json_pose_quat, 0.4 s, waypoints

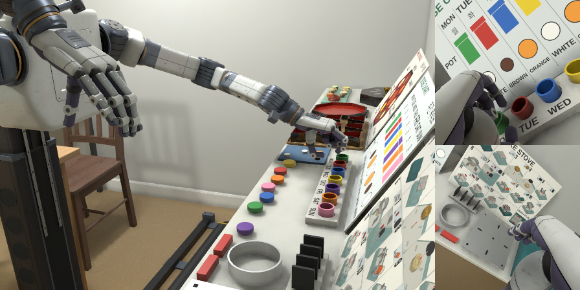R 461 -333 301, 0 0 -100, 100 0 0, 96, tips 15 -12 123, 21 106 124, 4 106 125, -13 107 122, -28 104 102. L 718 281 44, 36 0 -93, -93 0 -36, 17, tips 17 -24 106, 17 -68 108, 6 -44 72, -10 -40 63, -22 -39 57. Base. Camera 848 -796 459, -38 87 -33, 92 38 -5
{"right": {"position": [0.461, -0.333, 0.301], "rotation": [0.001, -0.707, -0.707, 0.000], "gripper": 0.096, "thumb": [0.015, -0.012, 0.123], "index": [0.021, 0.106, 0.124], "middle": [0.004, 0.106, 0.125], "ring": [-0.013, 0.107, 0.122], "little": [-0.028, 0.104, 0.102]}, "left": {"position": [0.718, 0.281, 0.044], "rotation": [0.129, -0.695, 0.695, -0.130], "gripper": 0.017, "thumb": [0.017, -0.024, 0.106], "index": [0.017, -0.068, 0.108], "middle": [0.006, -0.044, 0.072], "ring": [-0.010, -0.040, 0.063], "little": [-0.022, -0.039, 0.057]}, "base": [0.000, 0.000, 0.000]}

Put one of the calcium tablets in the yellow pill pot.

{"right": {"position": [0.460, -0.333, 0.301]}, "left": {"position": [0.590, 0.337, 0.039], "rotation": [0.025, -0.705, 0.709, -0.024], "gripper": 0.016, "thumb": [0.017, -0.025, 0.106], "middle": [0.006, -0.044, 0.073], "ring": [-0.010, -0.040, 0.066], "little": [-0.021, -0.039, 0.059]}}
